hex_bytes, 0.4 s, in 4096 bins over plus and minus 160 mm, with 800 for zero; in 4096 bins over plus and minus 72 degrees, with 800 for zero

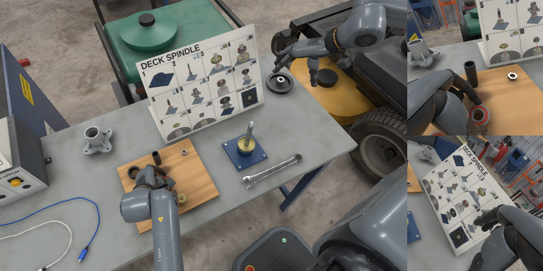R 267 575 565, -1 100 1, -83 -1 55, 96, tips 17 -13 122, 29 106 123, 6 107 125, -18 107 121. L -138 795 320, 40 89 21, 58 -7 -81, 20, tips 15 -18 123, 25 -67 125, 6 -44 71, -13 -40 63. Base. Camera 822, -1 85 52, 100 1 0

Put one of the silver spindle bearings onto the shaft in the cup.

80080080080080080000080080080080080080080080080080080080097A83D7497C67F886DF0D7FF7EF7FA7F281A7F88007FF7DB7FF8007DA800800800
